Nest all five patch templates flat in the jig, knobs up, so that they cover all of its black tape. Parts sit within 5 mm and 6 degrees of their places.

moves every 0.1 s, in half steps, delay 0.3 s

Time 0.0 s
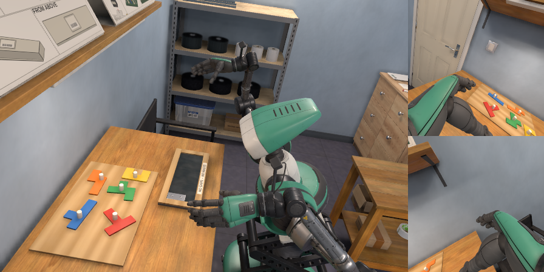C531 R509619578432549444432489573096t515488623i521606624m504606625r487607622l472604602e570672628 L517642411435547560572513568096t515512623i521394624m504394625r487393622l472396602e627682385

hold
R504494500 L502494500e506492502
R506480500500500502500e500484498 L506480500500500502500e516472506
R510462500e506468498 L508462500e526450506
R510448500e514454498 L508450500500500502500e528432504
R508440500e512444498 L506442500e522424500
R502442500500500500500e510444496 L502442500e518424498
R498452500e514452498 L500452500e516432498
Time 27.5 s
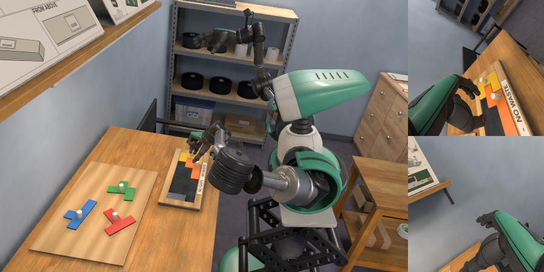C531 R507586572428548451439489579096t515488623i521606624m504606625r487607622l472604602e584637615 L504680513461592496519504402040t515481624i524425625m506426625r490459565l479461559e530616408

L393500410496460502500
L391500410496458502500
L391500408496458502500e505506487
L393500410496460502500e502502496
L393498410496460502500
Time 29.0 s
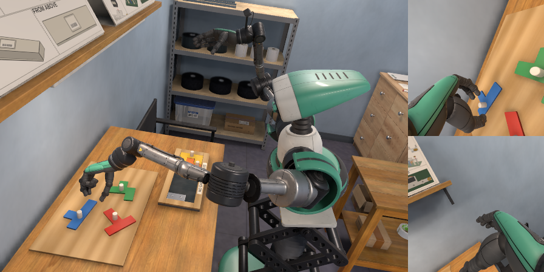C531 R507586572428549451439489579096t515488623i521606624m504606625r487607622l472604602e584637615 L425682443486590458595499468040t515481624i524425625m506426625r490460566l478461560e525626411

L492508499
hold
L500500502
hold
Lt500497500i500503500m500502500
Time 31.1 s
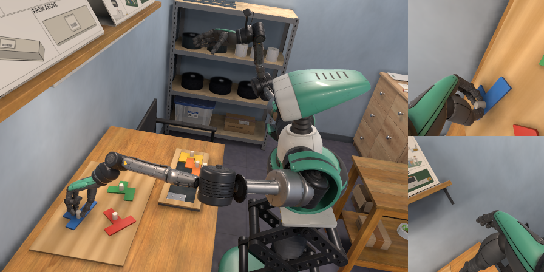C531 R507586572428548451439489579096t515488623i521606624m504606625r487607622l472604602e584637615 L419693438489589456597500476011t515468625i524441625m506442625r490460566l478461560e522633416

Lm500500499r500500497l501500497
Lt500495499
L500498500t500495499i499504499m500503499r500500497l500500497
L500490500r500500497
L500478500l500499498
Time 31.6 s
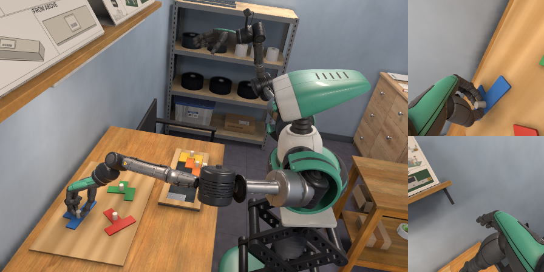C531 R507586572428548451439489579096t515488623i521606624m504606625r487607622l472604602e584637615 L419693438489589456597500476010t515466624i524440626m506442625r490460564l479461558e522633416

L502462502t500494498r500499498
L504452504500504500500r500499498l500499498e504472498
L513446509500512500500t501494498
L522448518500520500500m500503498r500499498l500499498
L533460527500532500500
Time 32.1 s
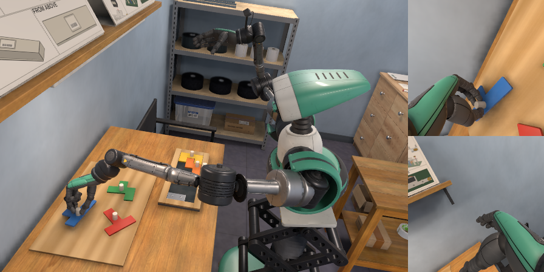C531 R507586572428549451439489579096t515488623i521606624m504606625r487607622l472604602e584637615 L418689438489589456597500476009t515467625i523441625m506443625r490460561l479460555e522632415

L542472536502544500500t500493498
L552486543502556498500t500492498i500505499r500499498
L559492551502564498500l500499499
L563500554502566498500e525506449
L563500554502568498500i499504498r499499499e522512458
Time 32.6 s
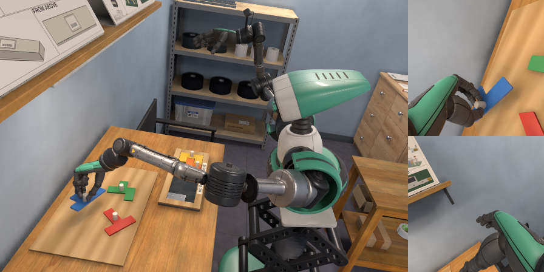C531 R507586572428548451439489579096t515488623i521606624m504606625r487607622l472604602e584637615 L424678444479589459589500454009t515466624i523441625m506443625r490458558l478459553e527625407

L563500554504568498500e519516464
L562498554504568498500
L561500554502568498500
L560500555502568498500
L559500553502568496500
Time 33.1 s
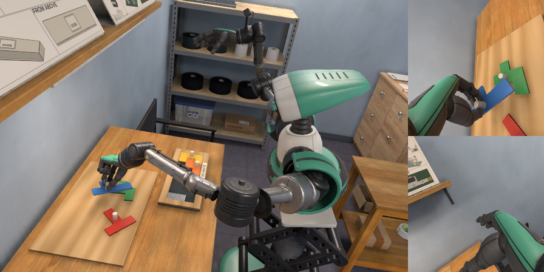C531 R507586572428548451439489579096t515488623i521606624m504606625r487607622l472604602e584637615 L441677460460590480544500410009t515466624i524441625m506443625r490457556l478458552e534628393

L559502553502568496500
L560500555502568496500e486520517
L560500557502568496500e479516528
L558500557500568498500t502493498l500500499e475516537
L558502555500568498500e470518545
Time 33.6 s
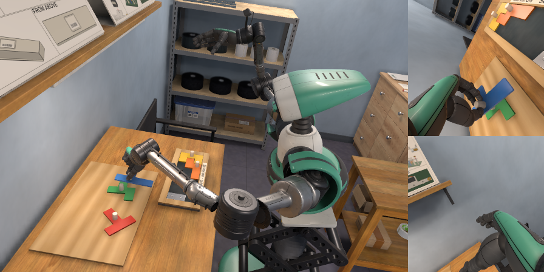C531 R507586572428549451439489579096t515488623i521606624m504606625r487607622l472604602e584637615 L455677473457590503492500400009t515466624i524441625m506443625r489457556l478458551e533634392

L558500555500568496500e473510551
L558500555500568496500e470508559
L556498557500568498500e470506567
L556500557500568498500e473506573
L556498557498566498500e475502579
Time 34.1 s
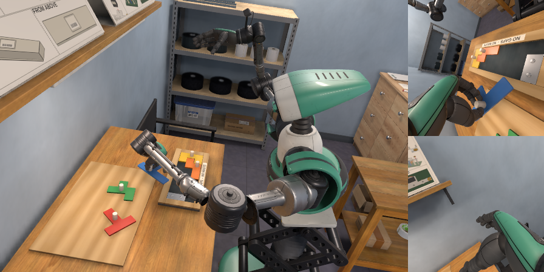C531 R507586572428549451439489579096t515488623i521606624m504606625r487607622l472604602e584637615 L470678488468591526437500423009t515466624i524441625m506443625r489457556l478458551e527638402

L556500555498566498500e480500582
L551504553498562500500e484500584
L545508548500556500500e490502579
L538518539500544500500
L529528529498534500500
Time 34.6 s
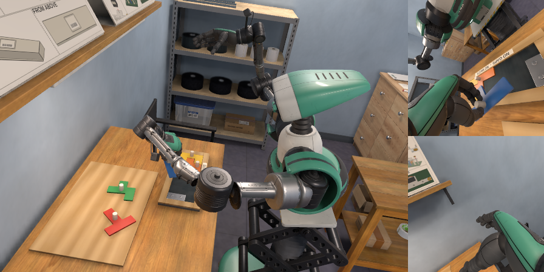C531 R507586572428549451439489579096t515488623i521606624m504606625r487607622l472604602e584637615 L486678504492592539402501478009t516466624i524441625m506443625r489457556l478458551e519639425

L518536518498522500500
L509536509500512500500
L504530504
L502520500
L502512500
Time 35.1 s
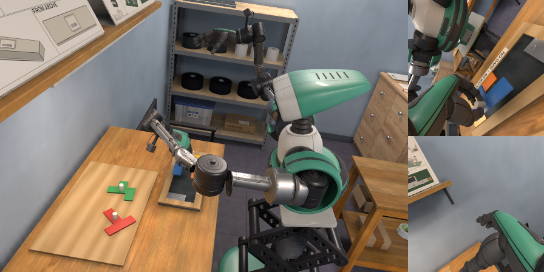C531 R507586572428548451439489579096t515488623i521606624m504606625r487607622l472604602e584637615 L494683512504592539400500509009t516466624i524441625m506443625r489457556l478458551e519641436

hold
hold
hold
L500502500494498499500
L500506502488498499500
